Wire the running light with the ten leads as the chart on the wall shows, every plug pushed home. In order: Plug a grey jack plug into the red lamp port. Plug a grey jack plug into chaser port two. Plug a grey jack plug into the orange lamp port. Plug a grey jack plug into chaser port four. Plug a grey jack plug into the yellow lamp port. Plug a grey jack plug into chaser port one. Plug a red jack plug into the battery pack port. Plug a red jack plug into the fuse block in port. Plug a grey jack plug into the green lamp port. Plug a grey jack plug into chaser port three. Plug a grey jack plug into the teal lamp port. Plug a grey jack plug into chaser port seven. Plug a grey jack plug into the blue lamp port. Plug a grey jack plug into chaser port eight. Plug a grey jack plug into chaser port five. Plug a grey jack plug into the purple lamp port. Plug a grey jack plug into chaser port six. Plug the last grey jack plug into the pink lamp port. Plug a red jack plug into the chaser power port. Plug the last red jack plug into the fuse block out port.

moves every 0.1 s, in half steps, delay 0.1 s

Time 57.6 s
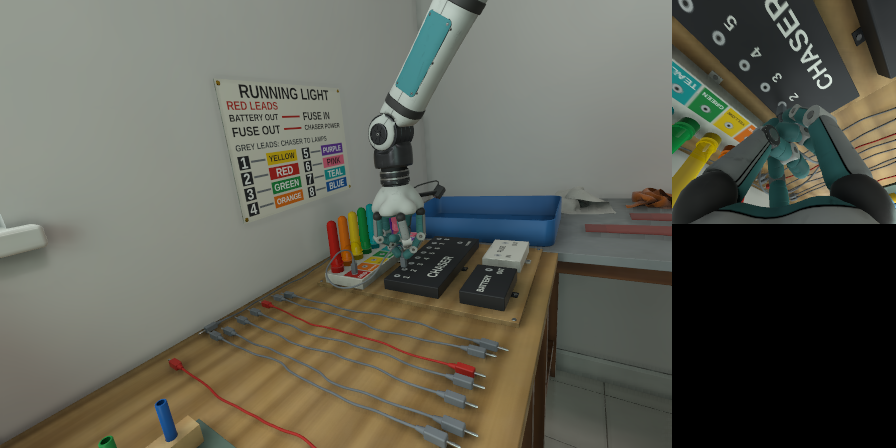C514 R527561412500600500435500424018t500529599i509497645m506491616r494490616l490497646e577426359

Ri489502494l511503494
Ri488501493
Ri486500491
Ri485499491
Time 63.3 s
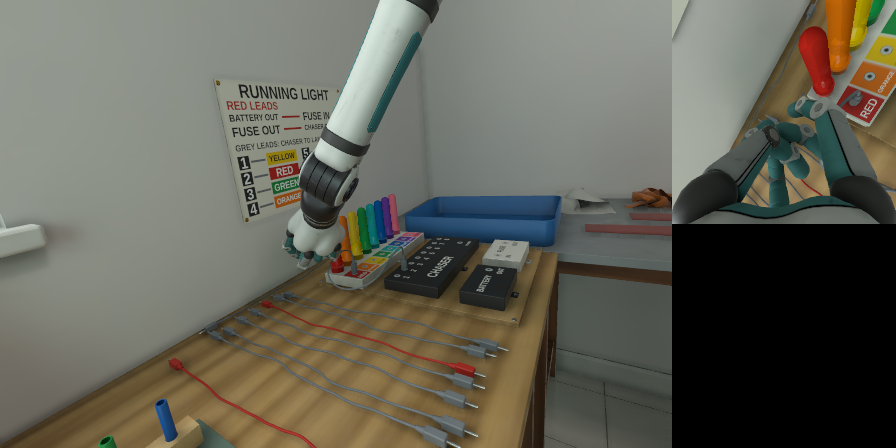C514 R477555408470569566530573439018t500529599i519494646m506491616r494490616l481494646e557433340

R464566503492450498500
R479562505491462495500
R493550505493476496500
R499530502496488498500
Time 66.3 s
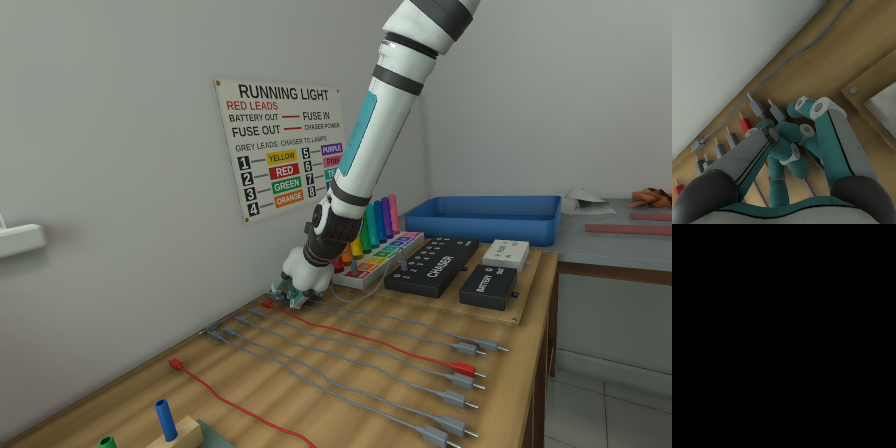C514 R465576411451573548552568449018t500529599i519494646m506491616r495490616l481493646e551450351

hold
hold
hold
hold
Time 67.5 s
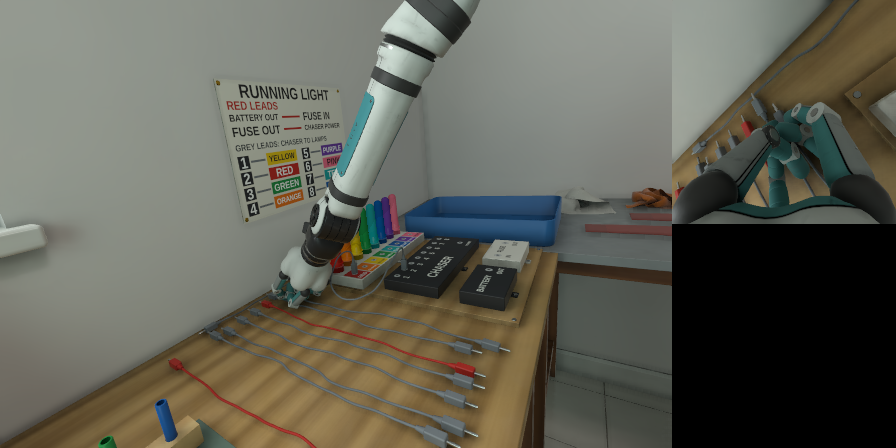C514 R464576411451573548552568449018t500529599i511499642m506491616r494490616l488498643e551450351

Ri487501492l513501492
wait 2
Ri506497500l494498500
hold
Ri506497500l494498500
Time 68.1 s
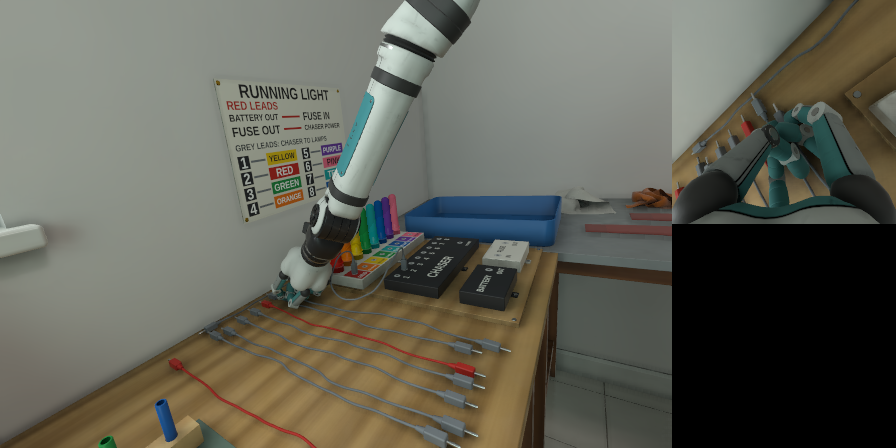C514 R464577411451573548552568449018t500529599i514497642m506491616r495490616l486497642e551450351

Ri506498499l494498499
Ri506497502l494497502
Ri504498503l497498503
Ri499499502l501499502
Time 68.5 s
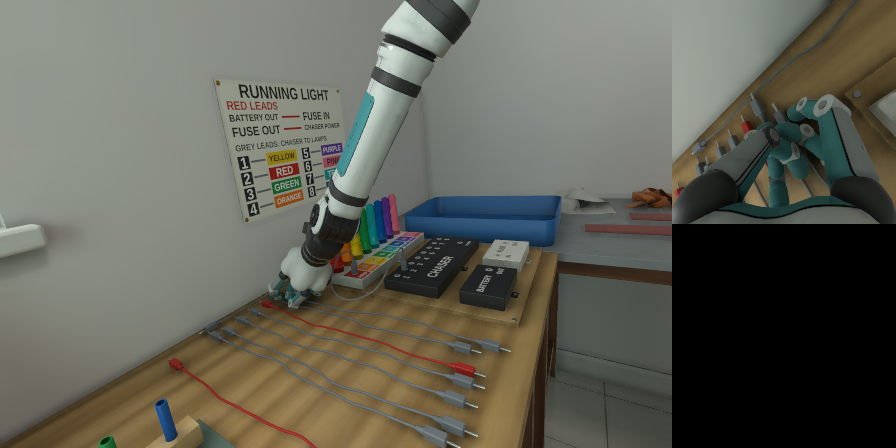C514 R464577411451573548552568449018t500529599i520494643m506491616r494490616l479494644e551450351

Ri498500502l502500502
Ri499500502l501500502
hold
hold
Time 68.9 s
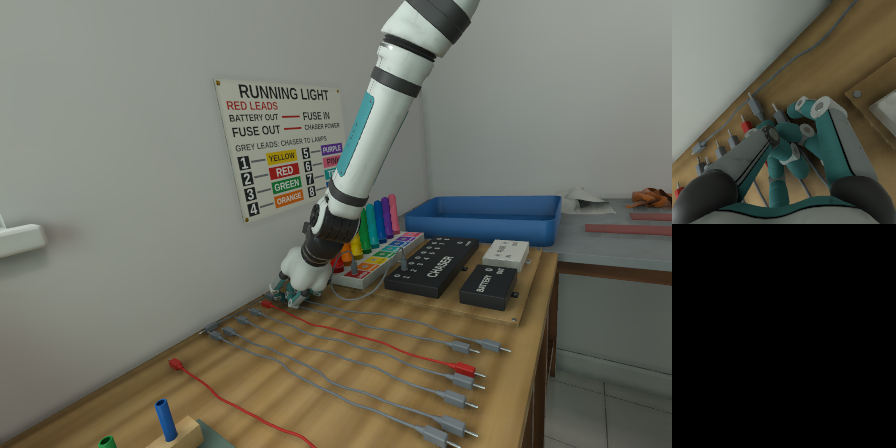C514 R464576411451573548552568449018t500529599i520494646m506491616r495490616l480494646e551450351

hold
R507488499497500501500
R513476498
R524470490
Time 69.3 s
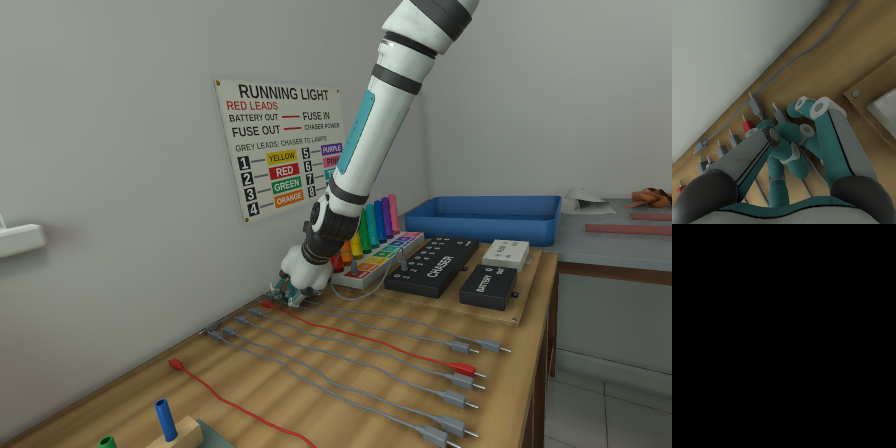C514 R465575411451573547552568448018t500529599i520494646m506491616r494490616l480494647e551449351

R529474484502502501500
R521488486
R510500494
hold
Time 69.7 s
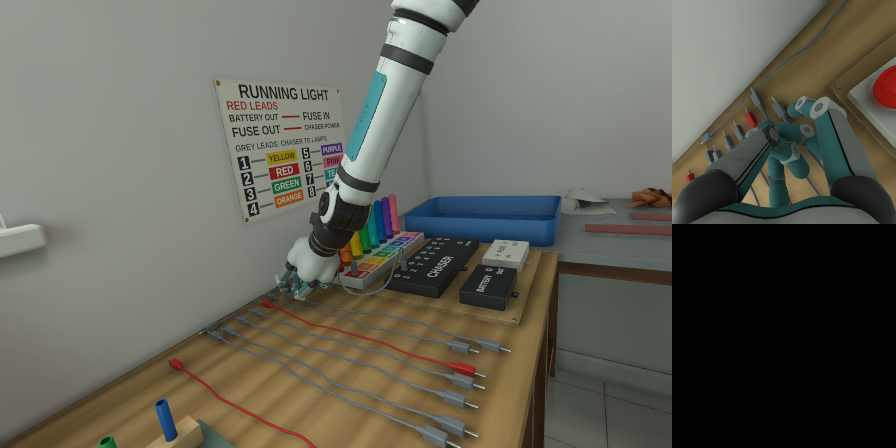C514 R469571408451573548551568448018t500529599i520494646m506491616r494490616l480494647e554444350

hold
hold
hold
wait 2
R502504496500510500500
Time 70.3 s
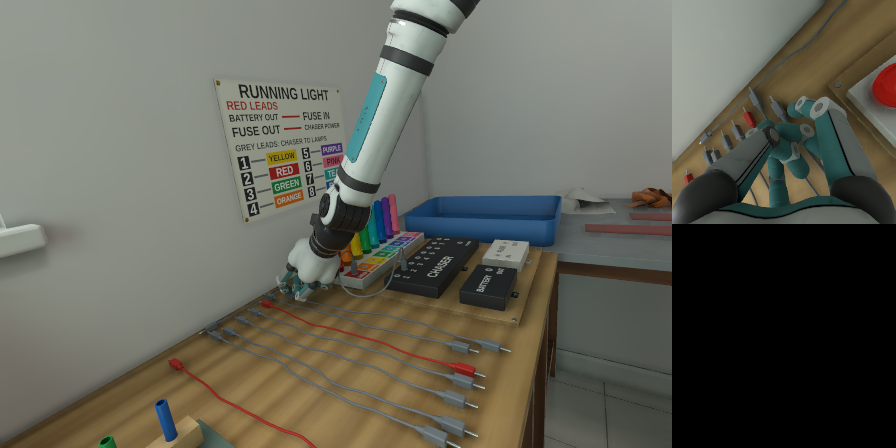C514 R469572408451573548551568448018t500529599i520494646m506491616r494490616l480494647e553444350

R502510492501518498500
R502516492
R501518498500504500500
R499512502
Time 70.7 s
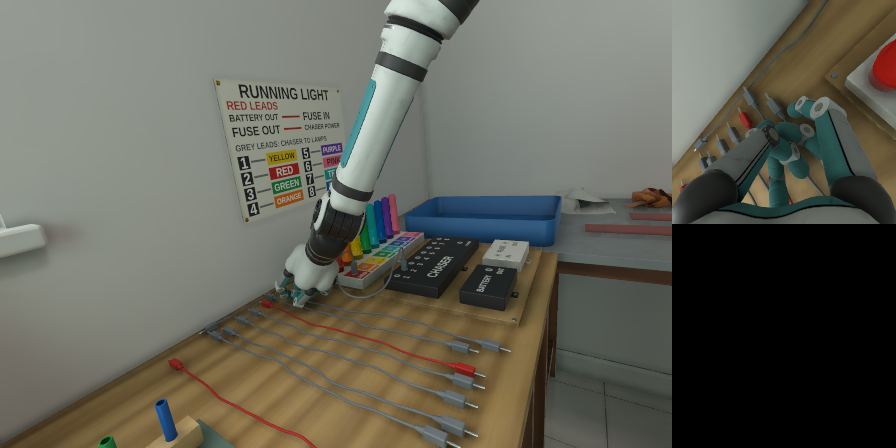C514 R469575407456573552548568444018t500529599i520494646m506491616r495490616l480494647e551446348

R498508504
R493504505
R488500509
R488498509l501500500
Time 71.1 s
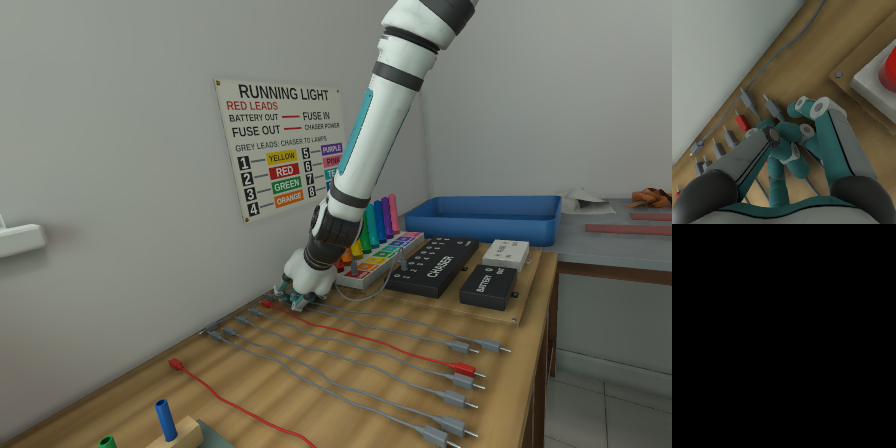C514 R468577408456573552547568444018t500529599i520494646m506491616r494490616l480494647e550448348

R491498509
R493498508
R495498504
hold
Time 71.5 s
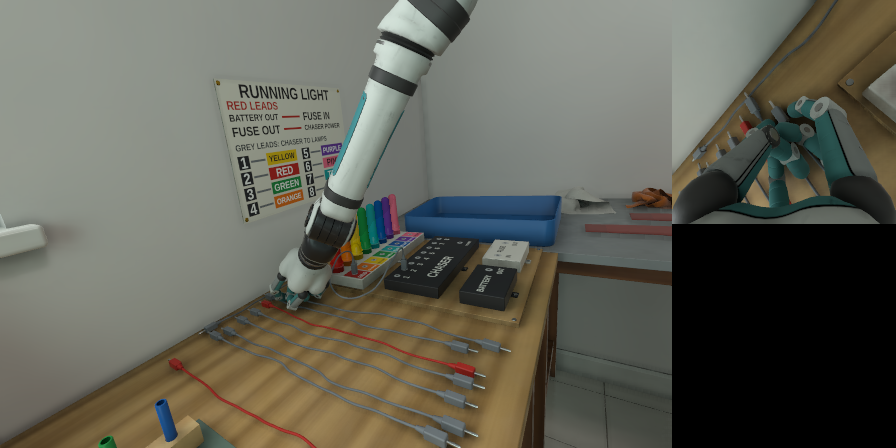C514 R465577410456573552547568444018t500529599i520494646m506491616r494490616l481494646e550450349

Rl499500500
Rl498500500
Rl499500500
hold
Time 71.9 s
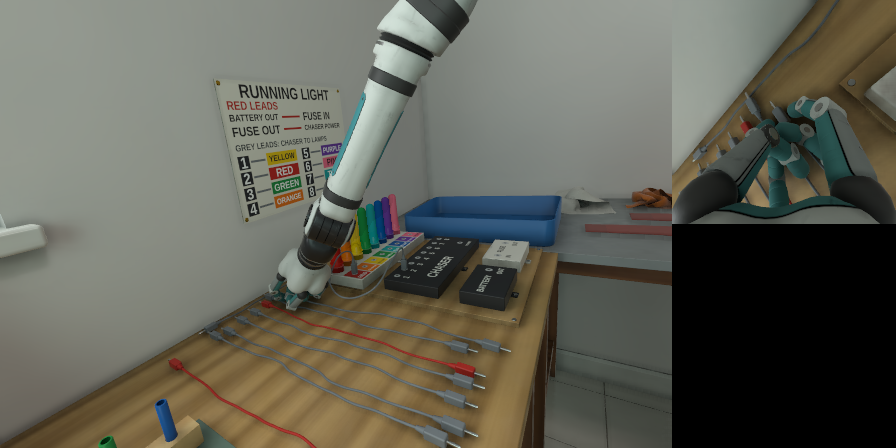C514 R465577410456573552547568444018t500529599i520494646m506491616r494490616l481494646e549450349

hold
Ri493502500l507502500
Ri488504494l513504494
Ri486504492l514505492
Ri487505492l513505492
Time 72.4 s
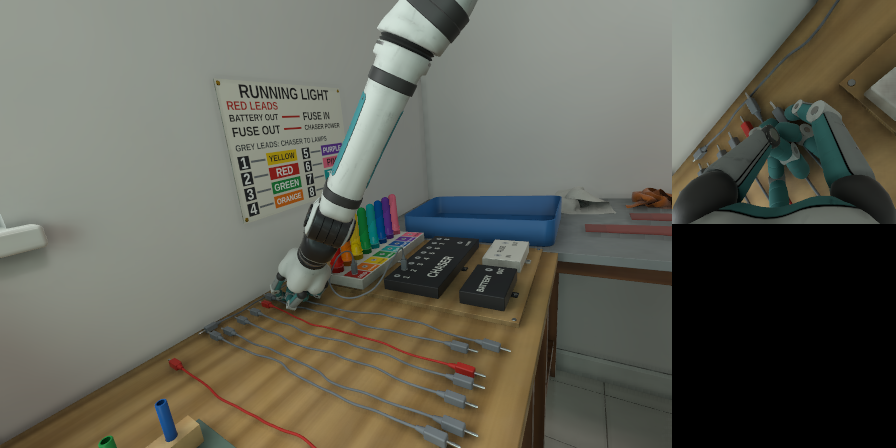C514 R465577410456573552547568444018t500529599i512497643m506491616r494490616l488497644e549450349

Ri487503491l513504491
Ri486502491l513503491
Ri487501491l513502491
Ri487500492
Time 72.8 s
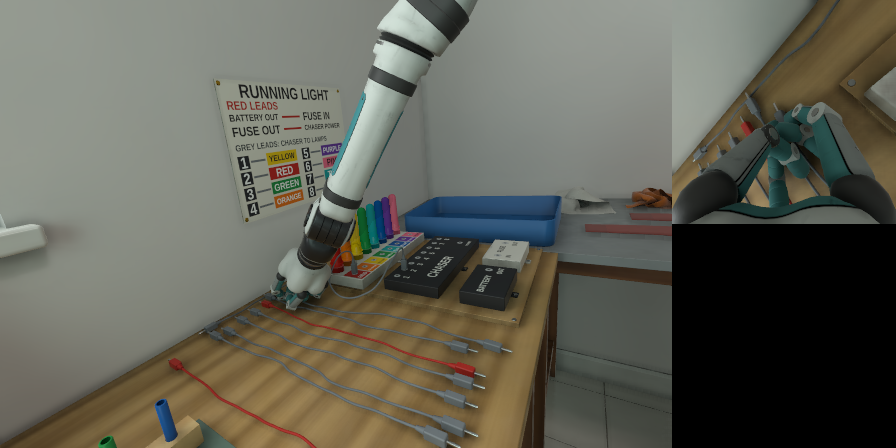C514 R465576410456573552547568444018t500529599i511499642m506491616r494490616l489498643e549450349

hold
hold
R505484498
R508468493500502500500
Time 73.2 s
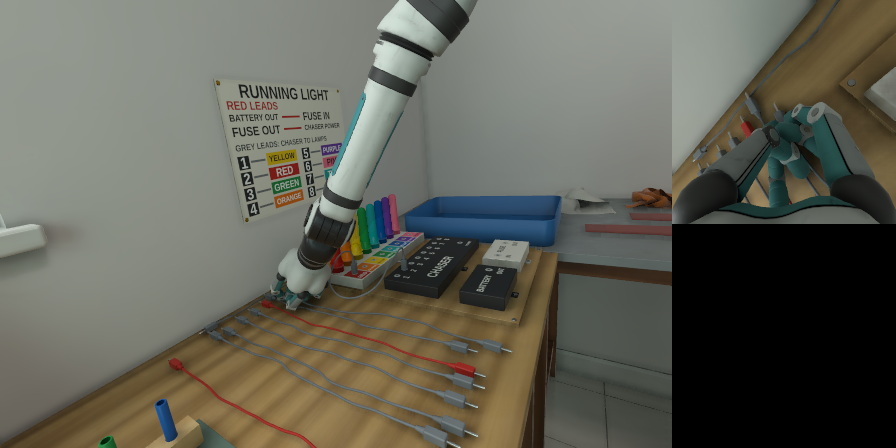C514 R465576410456573552547568444018t500529599i511499642m506491616r494490616l488498643e550450349

R518444480497514501500
R528428470494528503500
R532426467491538504500
R533436468489546503500
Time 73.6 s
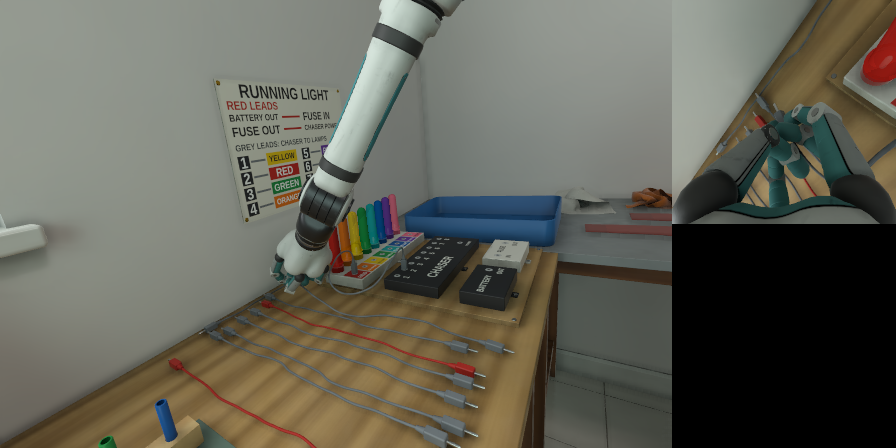C514 R470562405464574556535567434018t500529599i511499642m506491616r495490616l488498643e554438343

R534440471486550501500
R536442472481554501500
R538442475478556502500
R542440477473562504500
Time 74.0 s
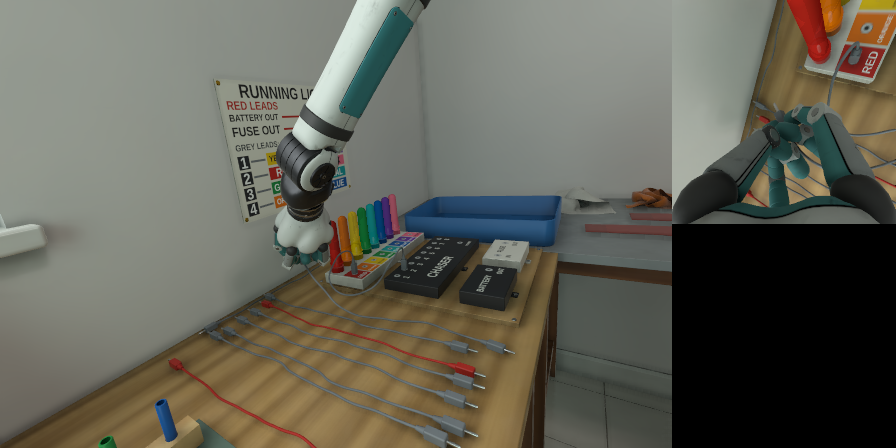C514 R478550399484581557505558419018t500529599i511499642m506491616r494490616l488498643e558430337

R545438481466570504500
R547444489459576509500
R549452497453578515500
R553462508450578521500
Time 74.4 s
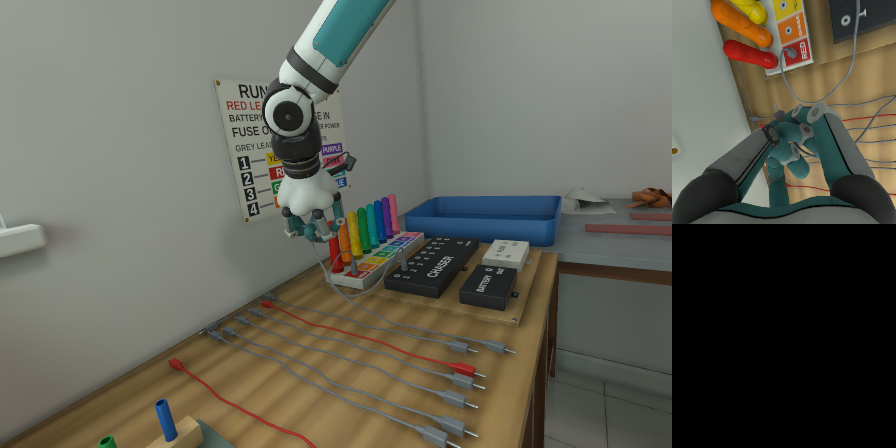C514 R486540395502592539463537415018t500529599i511499642m506491616r495490616l488498643e562426337

R552472517451576528500
R548484529453576536500
R546498537459576542500
R544512545466576545500
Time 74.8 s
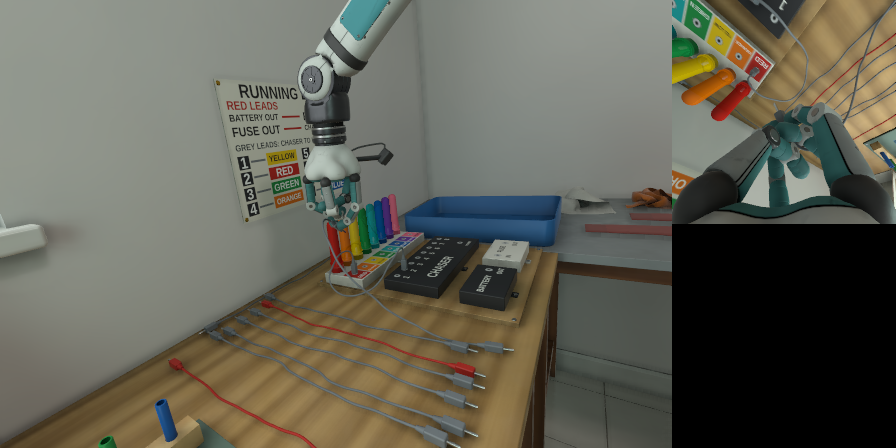C514 R497536399488599503414491449018t500529599i511499642m506491616r494490616l488498643e575420346

R543526551472576546500
R538538555480570541500
R530546553488562534500
R525550550493556530500
